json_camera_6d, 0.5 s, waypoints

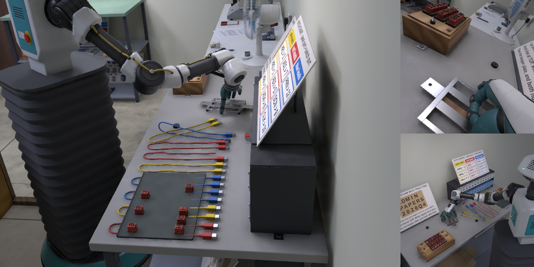R 96 -115 1682, -17 84 51, 17 -49 86, 72, tips 16 -5 125, 19 32 77, 4 133 118, -15 131 110, -38 123 85. Base. Camera 1570, -7 -87 -48
{"arm": {"position": [0.096, -0.115, 1.682], "rotation": [-0.971, -0.229, 0.063, 0.171, -0.488, 0.856], "gripper": 0.072, "thumb": [0.016, -0.005, 0.125], "index": [0.019, 0.032, 0.077], "middle": [0.004, 0.133, 0.118], "ring": [-0.015, 0.131, 0.110], "little": [-0.038, 0.123, 0.085]}, "base": [0.000, 0.000, 0.000]}

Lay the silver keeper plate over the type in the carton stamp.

{"arm": {"position": [0.096, -0.115, 1.682], "rotation": [-0.971, -0.229, 0.063, 0.171, -0.488, 0.856], "gripper": 0.064, "thumb": [0.017, -0.003, 0.124], "index": [0.019, 0.035, 0.071], "middle": [0.004, 0.116, 0.125], "ring": [-0.013, 0.111, 0.120], "little": [-0.038, 0.123, 0.085]}, "base": [0.000, 0.000, 0.000]}
